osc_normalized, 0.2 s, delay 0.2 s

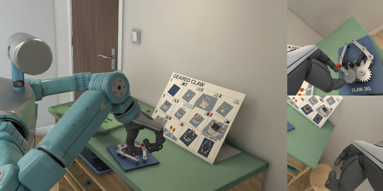R 490 -392 208, 0 0 -100, 99 15 0, 8, tips 18 30 107, 18 63 108, 6 43 74. L 572 24 84, 1 0 -100, -58 81 -1, 10, tips 15 -29 124, 15 -65 125, 7 -43 74. Base. Camera 272 -1008 574, 30 90 -30, 95 -30 5

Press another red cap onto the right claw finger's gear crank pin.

[0.000, 0.000, 0.000, 0.000, 0.000, 0.000, 0.84, 0.000, 0.000, 0.000, 0.000, 0.000, 0.000, 0.000, 0.000, 0.000, -0.156, 0.185, 0.002, 0.009, -0.007, -0.212, 0.79, 0.000, 0.000, 0.000, 0.000, 0.000, 0.000, 0.000, 0.000, 0.000, 0.000, 0.000, 0.000]
